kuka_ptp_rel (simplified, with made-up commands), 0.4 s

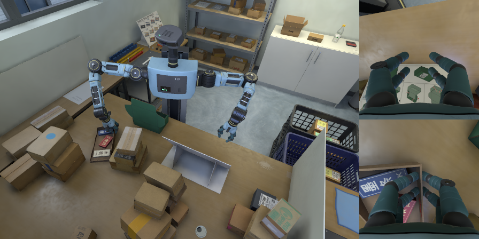R joints 37 101 -78 117 94 -56 -87, 251 -413 37, -16 18 -97, -13 97 20, 0, tips 19 -6 129, 19 7 131, -19 8 131, -19 -5 130. L joints 98 102 -107 125 93 -80 -97, 327 375 159, 0 -18 -98, 49 86 -16, 39, tips 18 27 131, 19 -28 131, -19 -28 131, -19 28 131. Torso joints 689. Base. Camera 1199 120 1186, -70 -4 -72, -9 100 3

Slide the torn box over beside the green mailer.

R: PTP_REL {A1 -3.77, A2 11.99, A3 -9.08, A4 8.23, A5 -7.82, A6 10.58, A7 -7.17}
L: PTP_REL {A1 0.00, A2 -0.11, A3 -0.01, A4 -0.09, A5 0.03, A6 0.00, A7 0.01}
L: GRIP(39.3)
